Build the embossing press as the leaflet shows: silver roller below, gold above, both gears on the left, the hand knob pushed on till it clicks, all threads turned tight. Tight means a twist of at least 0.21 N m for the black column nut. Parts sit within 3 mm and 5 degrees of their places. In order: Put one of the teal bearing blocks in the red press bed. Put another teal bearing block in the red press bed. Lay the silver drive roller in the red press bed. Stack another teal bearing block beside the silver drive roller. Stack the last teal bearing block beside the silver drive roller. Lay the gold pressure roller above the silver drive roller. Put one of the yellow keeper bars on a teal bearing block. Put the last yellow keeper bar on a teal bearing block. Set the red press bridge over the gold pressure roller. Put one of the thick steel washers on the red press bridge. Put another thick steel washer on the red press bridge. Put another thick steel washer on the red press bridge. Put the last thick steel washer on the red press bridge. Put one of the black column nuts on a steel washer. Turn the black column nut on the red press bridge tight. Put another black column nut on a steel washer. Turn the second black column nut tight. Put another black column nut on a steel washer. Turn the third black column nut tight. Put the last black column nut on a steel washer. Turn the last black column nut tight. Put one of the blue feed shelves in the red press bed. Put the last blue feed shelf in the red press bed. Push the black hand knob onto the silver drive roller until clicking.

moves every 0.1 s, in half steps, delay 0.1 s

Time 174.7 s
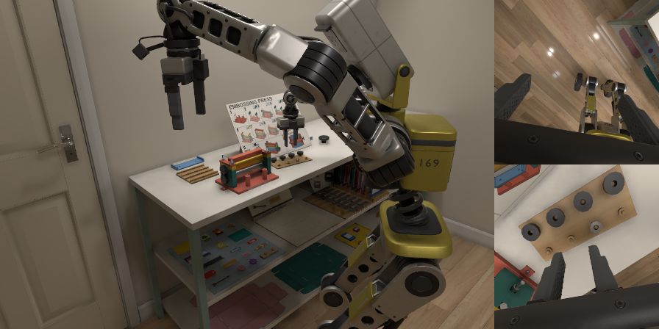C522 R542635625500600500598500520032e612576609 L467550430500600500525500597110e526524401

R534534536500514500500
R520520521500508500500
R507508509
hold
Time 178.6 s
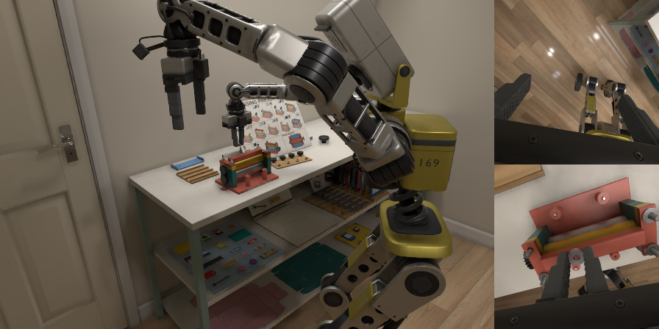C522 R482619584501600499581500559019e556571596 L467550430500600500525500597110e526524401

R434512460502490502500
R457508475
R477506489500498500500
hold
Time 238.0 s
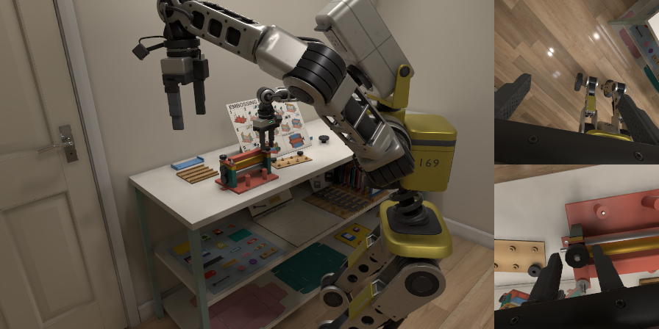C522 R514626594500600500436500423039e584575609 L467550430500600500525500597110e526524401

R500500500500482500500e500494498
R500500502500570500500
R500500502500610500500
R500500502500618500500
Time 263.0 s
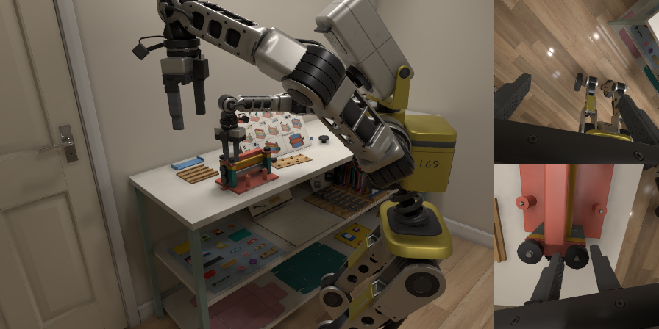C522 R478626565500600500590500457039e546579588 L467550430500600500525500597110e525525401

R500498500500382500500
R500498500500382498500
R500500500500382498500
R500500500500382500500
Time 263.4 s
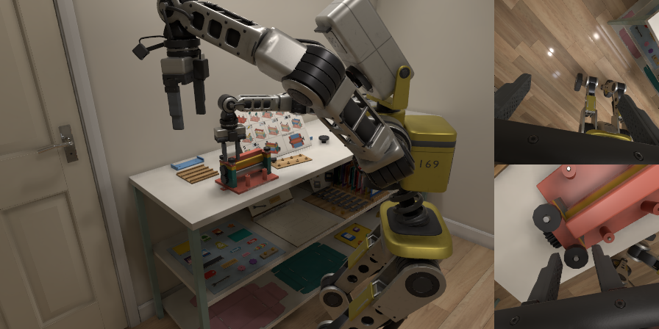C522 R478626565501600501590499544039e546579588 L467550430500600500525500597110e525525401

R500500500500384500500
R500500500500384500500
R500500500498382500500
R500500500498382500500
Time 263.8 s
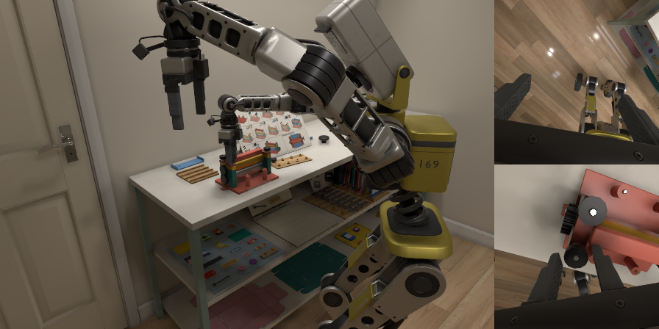C522 R478626565500600501522499597039e546578588 L467550430500600500525500597110e525525401

R500500500500382500500
R500500500500382500500
R500500500500384500500
R500500500500384500500
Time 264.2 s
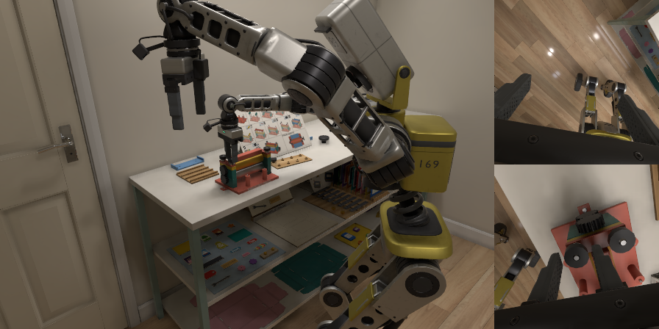C522 R478626565500600500438500578039e546578588 L467550430500600500525500597110e525525401

R500500500500382500500
R500500500500382500500
R500500500500382498500
R500500500500382498500
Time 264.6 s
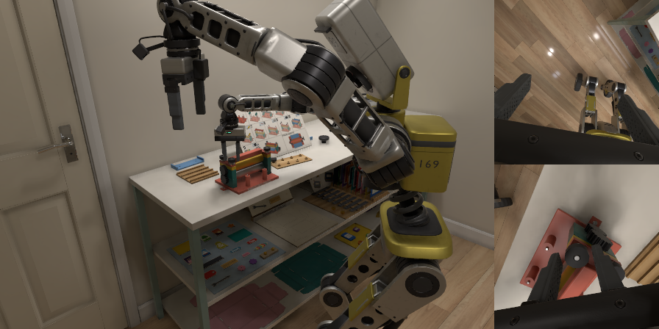C522 R478626565500600501400500500039e546578589 L467550430500600500525500597110e525525401

R500500500500384500500
R500500500498384500500
R500500500500382498500
R500500500500382500500
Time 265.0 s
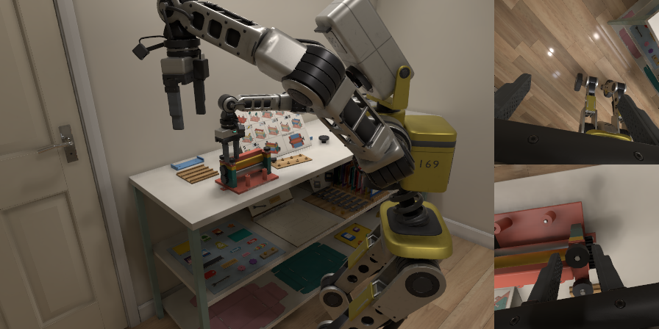C522 R478626565500600500437500422039e546578589 L467550430500600500525500597110e525525401

R500500500500398500479
R500500500500482500500
R500502500500570500500
R500502500500610500500e498496500
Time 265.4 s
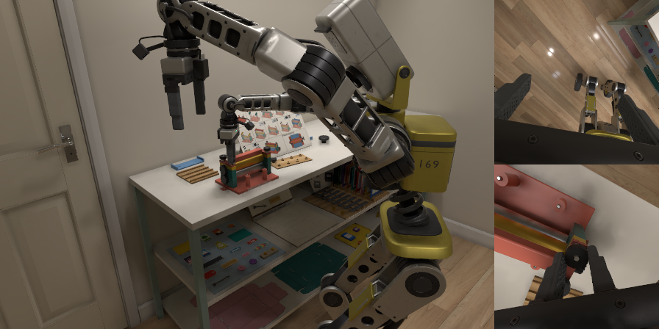C522 R478626565500600500470500404028e546578589 L467550430500600500525500597110e525525401

R500502500500618500500
R500502500500618500500
R500502500500618500500
R500502500500618500500
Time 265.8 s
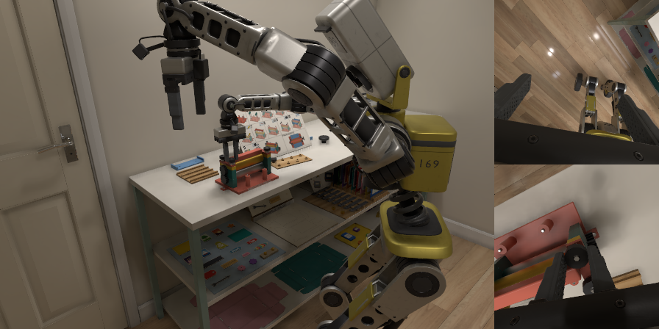C522 R478626565500600500407500463028e546577588 L467550430500600500525500597110e525525401

R502502502500618500500
R502502502500616500500
R502502500500616500500
R502502500500618500500
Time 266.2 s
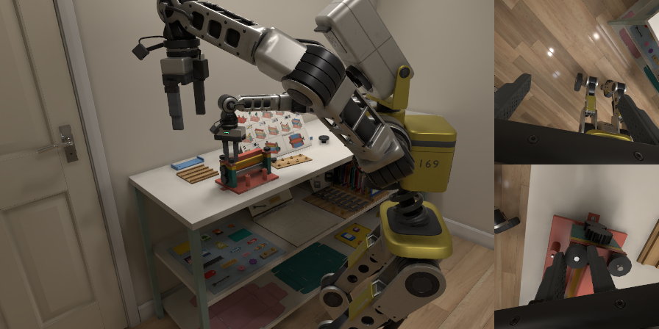C522 R478626565500600500413500549028e546578588 L467550430500600500525500597110e525525401

R502502500502618500500
R502502500502618500500
R502502500500618500500e500494502
R502502500500616500500
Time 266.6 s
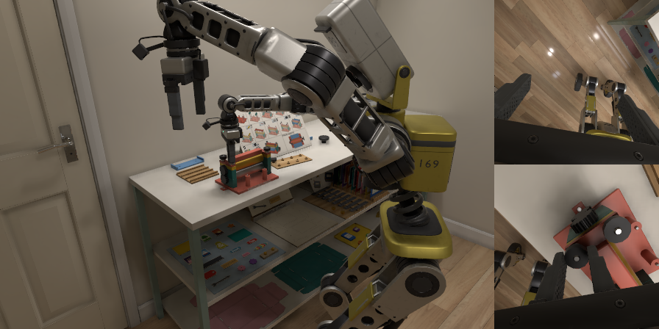C522 R478626565500600500484500599028e546579588 L467550430500600500525500597110e525525401

R502502500500616498500
R502502500500618498500
R502502500500618500500
R502502500500618500500
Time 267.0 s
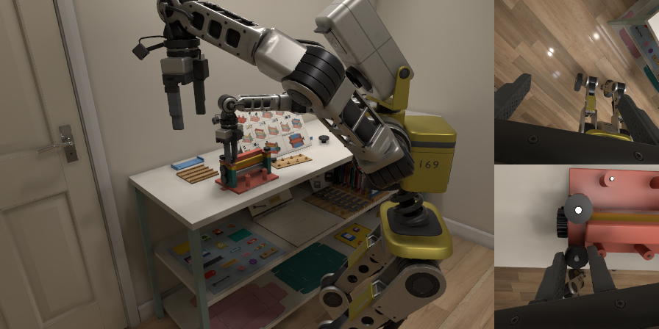C522 R478626565500600500567500574028e546578588 L467550430500600500525500597110e525525401

R502502500500618500500
R502502500500616500500
R502502500500616500500
R502502500500618500500
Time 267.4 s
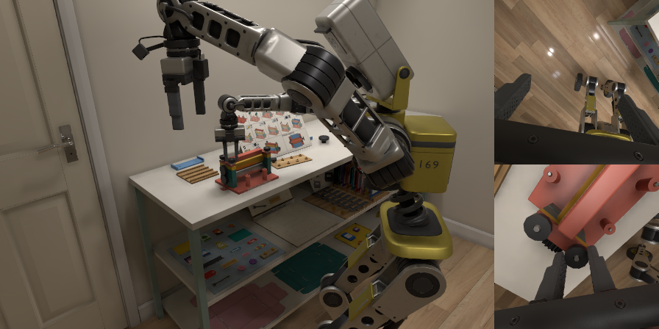C522 R478626565500600500600500506028e546579588 L467550430500600500525500597110e525525401

R500502500500610500500
R500502500500568500500
R500502500500524500500
hold
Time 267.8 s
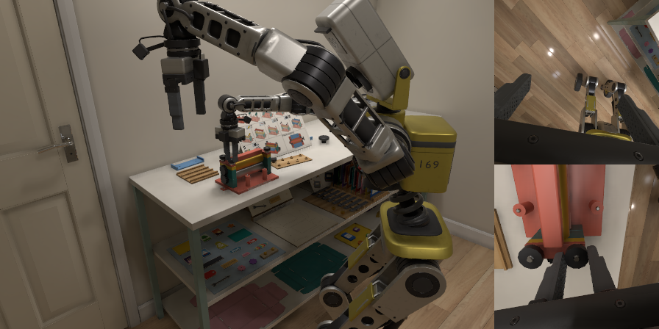C522 R478626565500600500577500436028e546579588 L467550430500600500525500597110e525525401

hold
R500502500500450500510
R500502500500400500500
R500500500500382500500
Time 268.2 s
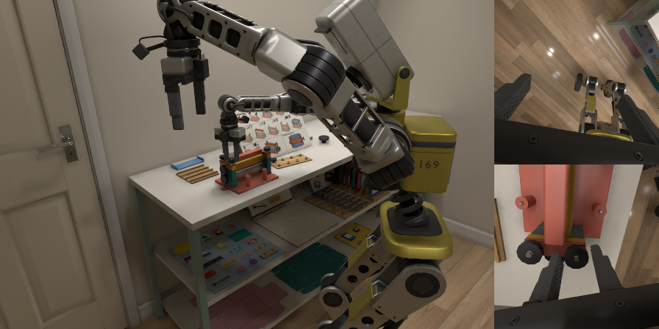C522 R478626565500600500590500457038e546579588 L467550430500600500525500597110e525525401

R500498500500380500500
R500498500500382500500
R500498500500382500500
R500500500500382500500
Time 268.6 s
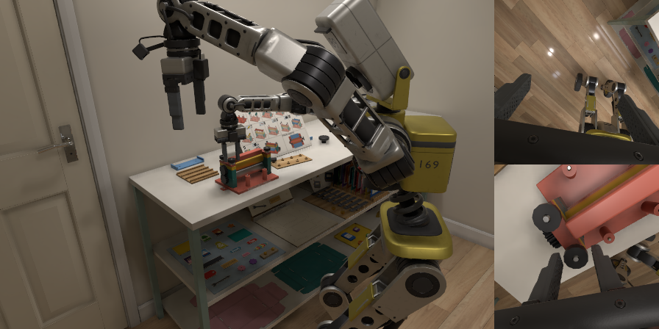C522 R478626565500600500594500534038e546579588 L467550430500600500525500597110e525525401

R500500500500384500500
R500500500500384500500
R500500500500382500500
R500500500500382500500
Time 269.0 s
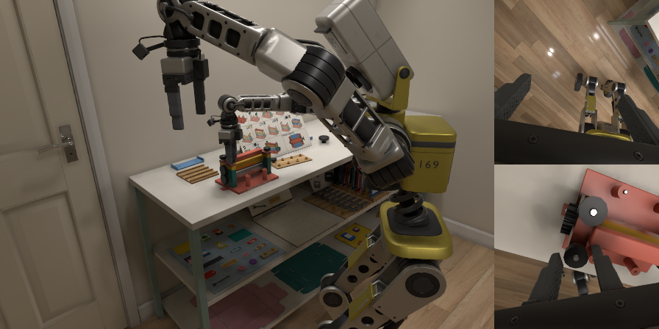C522 R478626565500600501521499598038e546579588 L467550430500600500525500597110e525525401

R500500500500382500500
R500500500500382500500
R500500500498384498500
R500500500498384498500
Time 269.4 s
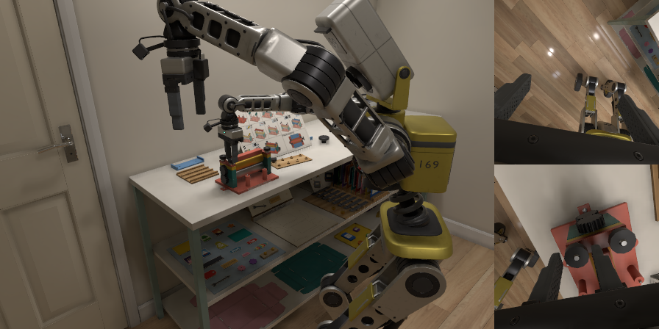C522 R479626565500600501437500578038e546578589 L467550430500600500525500597110e525525401

R500500500500382500500
R500500500500382500500
R500500500500382500500
R500500500500382500500
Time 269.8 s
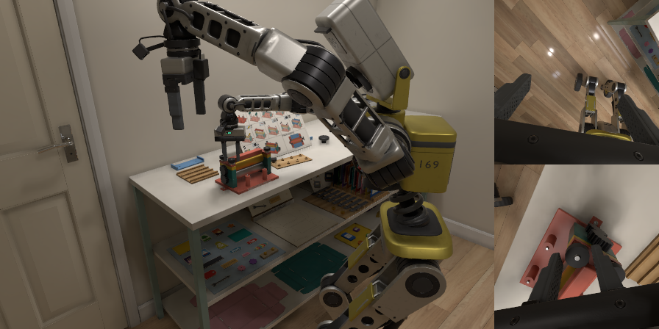C522 R479626565500600500400500499038e546578588 L467550430500600500525500597110e525525401

R500500500500384500500
R500500500500384500500
R500500500500382498500
R500500500500382498500
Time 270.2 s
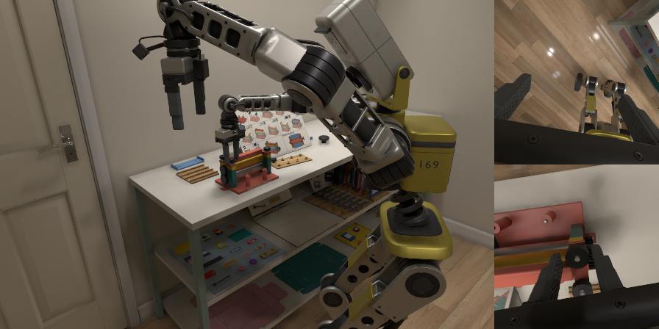C522 R479626565500600501438500422038e546578589 L467550430500600500525500597110e525525401

R498500500500398500479
R500500500500482500500e500494502
R500500500500572500500
R500500500500610500500
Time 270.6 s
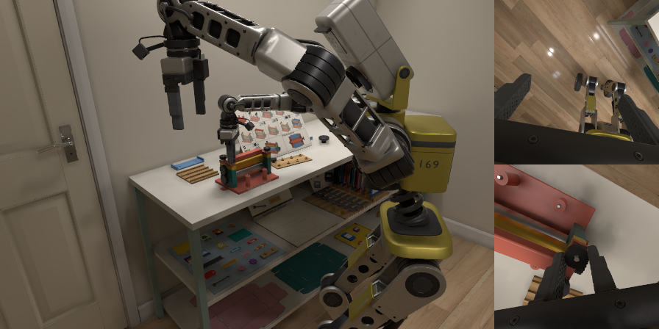C522 R478626565500600501480501402029e546577588 L467550430500600500525500597110e525525401

R500500500500616500500
R500500500500618500500
R500500500500618500500
R500500500500618500500
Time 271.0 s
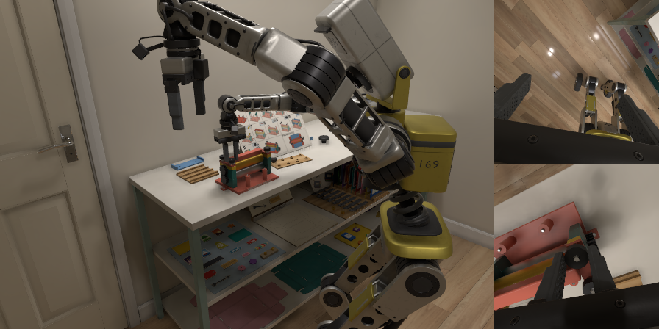C522 R478626565500600500408501462029e546578588 L467550430500600500525500597110e525525401

R502500500500618500500
R502500500502618500500
R502500500502618500500
R502500500500618500500
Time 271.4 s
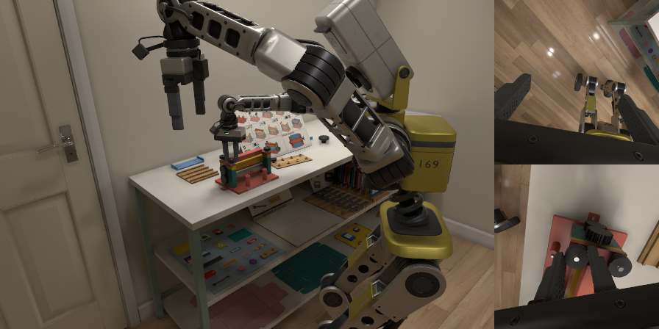C522 R478626565501600500413500549029e546578588 L467550430500600500525500597110e525525401

R502500500500618502500e501494504
R502500500502618500500
R502500500502616500500
R502500500502616500500
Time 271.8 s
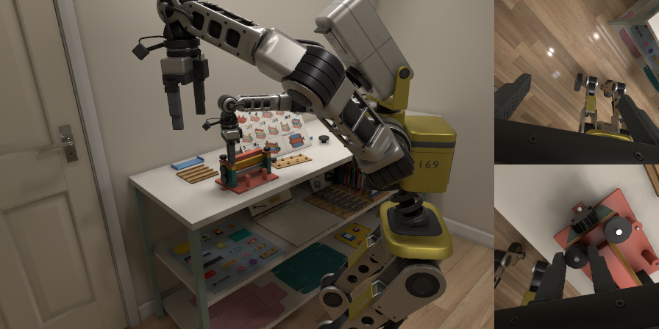C522 R478626565500600500484500599029e546578588 L467550430500600500525500597110e525525401

R502500500502618500500
R502500500502618500500
R502500500502618500500
R502500500500618498500
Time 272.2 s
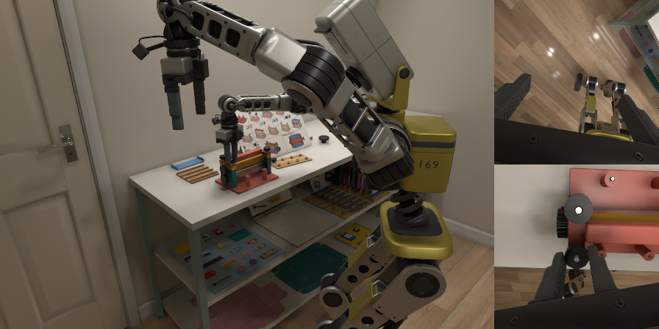C522 R478626565500600500567500575029e546578589 L467550430500600500525500597110e525525401

R502500500500618498500
R502500500500618500500
R502500500500616500500
R502500500500616500500
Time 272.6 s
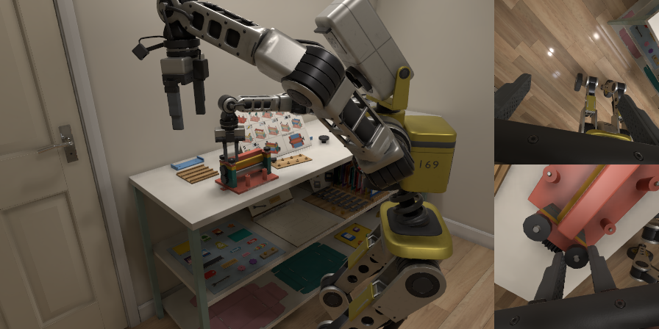C522 R478626565500600500600500495029e546579588 L467550430500600500525500597110e525525401

R500500500500610500500
R500500500500568500500
R500500500500524500500
hold
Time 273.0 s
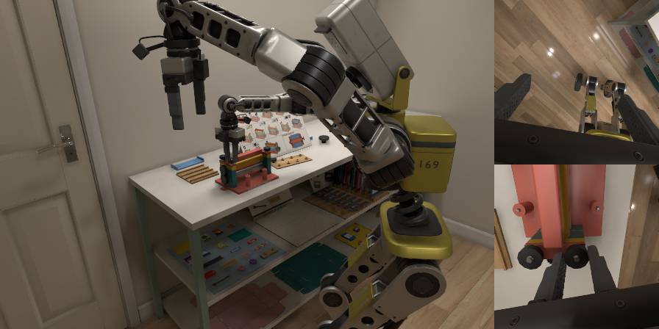C522 R478626565500600500577500437029e546579588 L467550430500600500525500597110e525525401

hold
R500500500500450500510
R500500500500400500500
R500500500500384500500
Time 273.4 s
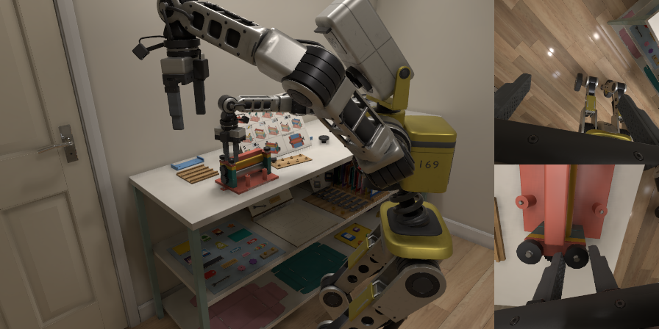C522 R478626565500600500586500448031e546579588 L467550430500600500525500597110e525525401

R500500500500384500500
R500500500500382500500
R500498500500382500500
R500498500500384500500
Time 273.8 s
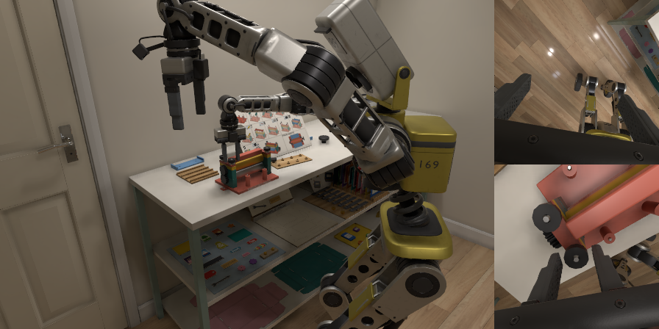C522 R478626565500600500590500544039e546579588 L467550430500600500525500597110e525525401

R500500500500384500500
R500500500500382500500
R500500500500382500500
R500500500500384500500
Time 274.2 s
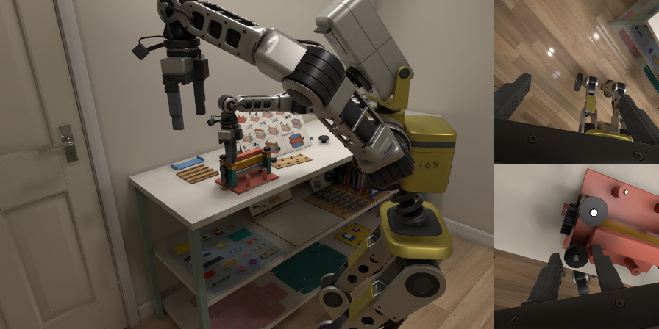C522 R478626565500600500522500598039e546579588 L467550430500600500525500597110e525525401

R500500500500384500500
R500500500500382500500
R500500500500382500500
R500500500500382500500
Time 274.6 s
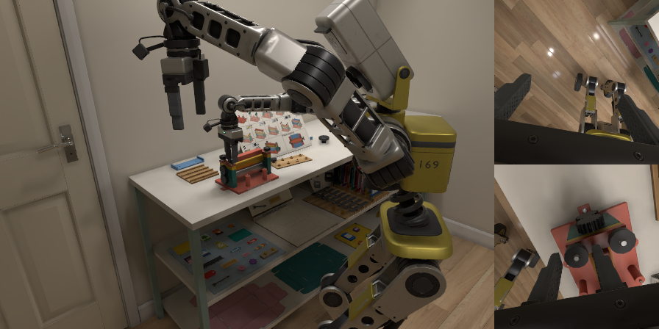C522 R478626565500600500447500585039e546578588 L467550430500600500525500597110e525525401

R500500500500398498478
R500500500500474498500
R500500498500554500500e498494500
R500500500500590500500
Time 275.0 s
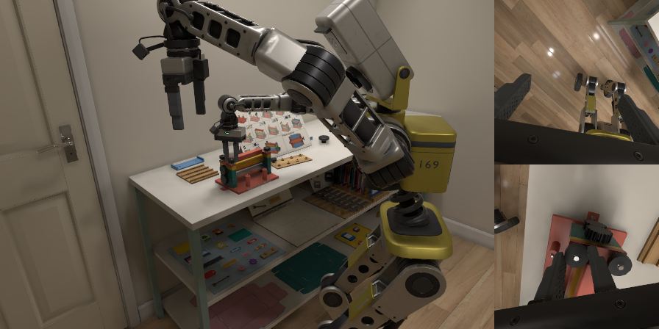C522 R478626565500600501411500546029e546578588 L467550430500600500525500597110e525525401

R500500500500596500500
R500500500500596500500
R500500500500596502500
R500500500500596502500
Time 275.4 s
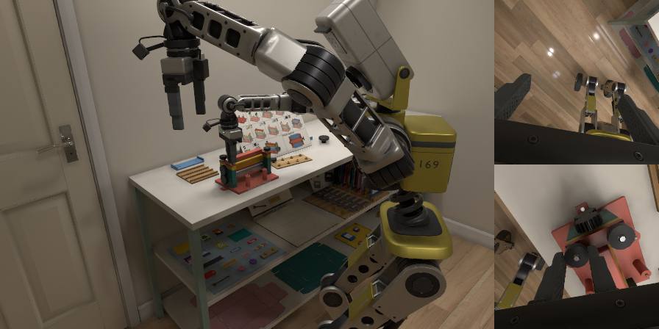C522 R478626565501600500464500593029e546578588 L467550430500600500525500597110e525525401

R500500500500594500500
R500500500500578500500
R500500500500562500500
R500500500500556500500
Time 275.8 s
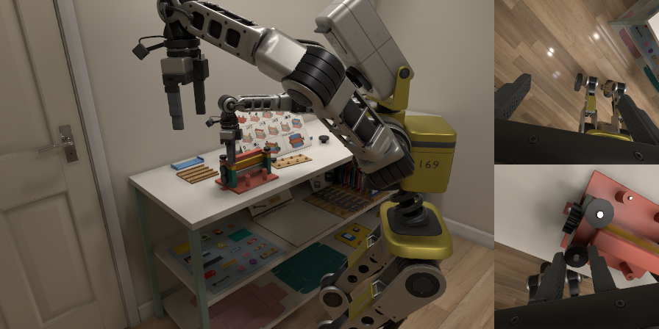C522 R478626565500600500527500596029e546578588 L467550430500600500525500597110e525525401

R500500500500556500500
R500500502500556500500
R500500502500554500500
R500500502500554500500
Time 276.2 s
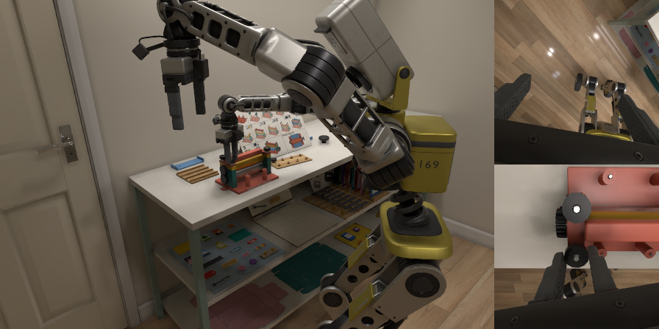C522 R478626565500600500560500580029e546579588 L467550430500600500525500597110e525525401

R500500502502554500500
R500500502502554500500
R500500502500556500500
R500500502500556500500
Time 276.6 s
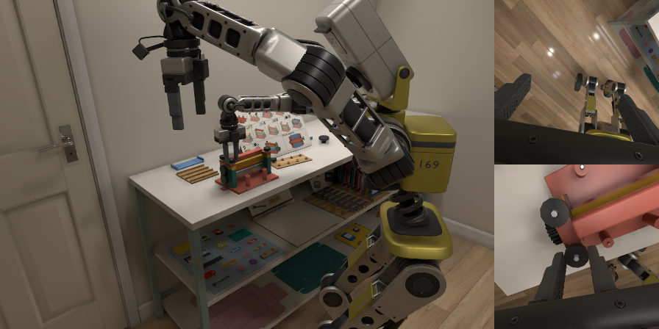C522 R478626565500600500590500545029e546579588 L467550430500600500525500597110e525525401

R500500502500556500500
R500500502502556500500
R502500502502556500500
R502500502500556500500e502496502
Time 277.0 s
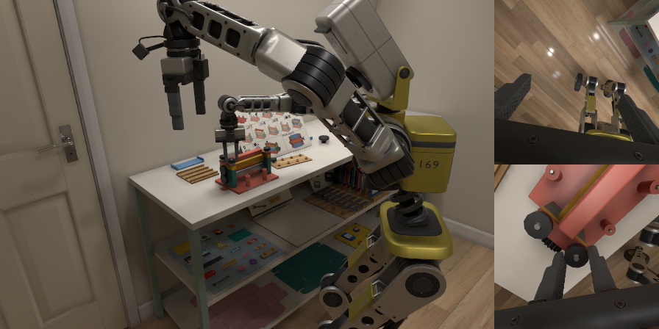C522 R478626565500600501600500505029e546579588 L467550430500600500525500597110e525525401

R502500500500556500500
R502500500500542500500
R500500500500526500500
R500500500500520498500
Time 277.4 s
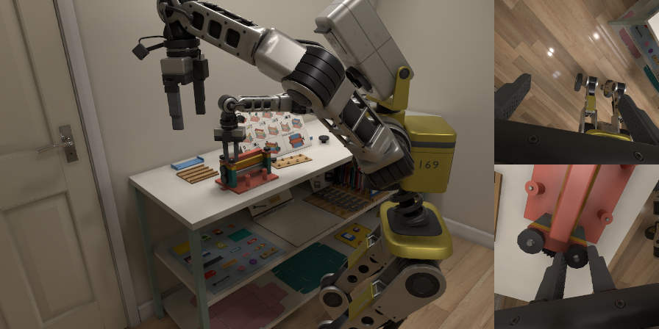C522 R478626565500600500595500470027e546579589 L467550430500600500525500597110e525525401

R500500498500518500500
R500500500500520500500
R500500500500524500500
R500500500500496500500
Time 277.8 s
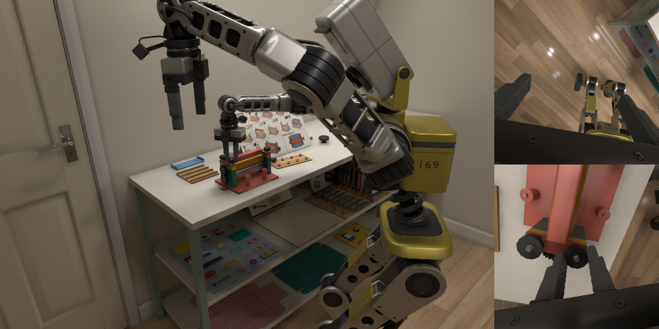C522 R478626565500600501592500460027e546579588 L467550430500600500525500597110e525525401

hold
hold
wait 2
R500500500500502500500
R500500500500506500500
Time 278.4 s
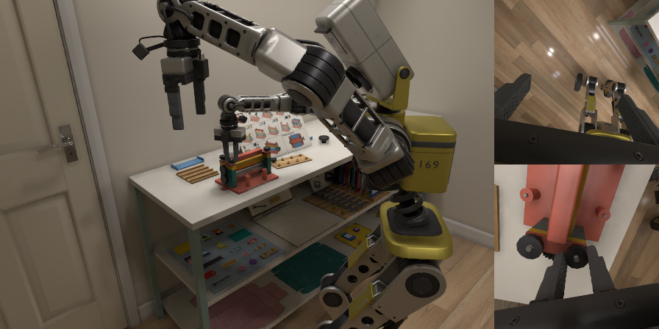C522 R478626565500600501592500461027e546579588 L467550430500600500525500597110e525525401

R500500500500512500500
R500500500500514500500
hold
R500500500500506500500
